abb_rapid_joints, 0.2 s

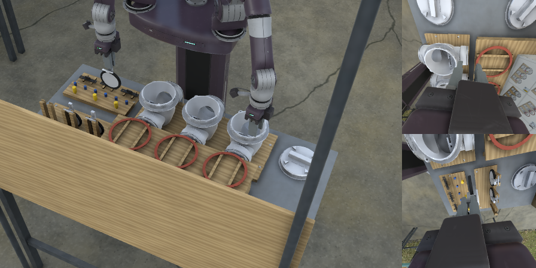R joints -7 9 22 120 -1 29 -82, 359 -152 303, 0 -1 -100, 100 1 0, 9. L joints 35 35 7 99 0 39 45, 408 433 283, 0 0 -100, 99 -17 0, 30. Torso joints 831. Base. Camera 1531 697 1559, -61 -25 -76, -41 91 3
T_ROB_R: MoveAbsJ [-7.2,9.4,21.5,119.8,-1.0,29.4,-82.3], vmax, fine, tool0;
T_ROB_R: g_MoveTo 8.6;
T_ROB_L: MoveAbsJ [35.0,35.5,6.5,98.8,0.0,38.9,45.5], vmax, fine, tool0;
T_ROB_L: g_MoveTo 29.8;
Set_torso [830.6];
Set_base [0.0,0.0,0.0];

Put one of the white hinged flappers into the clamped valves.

T_ROB_R: MoveAbsJ [-17.6,7.5,22.2,122.2,0.5,28.5,-73.2], vmax, fine, tool0;
T_ROB_R: g_MoveTo 0.0;
T_ROB_L: MoveAbsJ [35.1,35.5,6.5,98.8,0.0,38.9,45.4], vmax, fine, tool0;
Set_base [0.0,0.1,0.0];
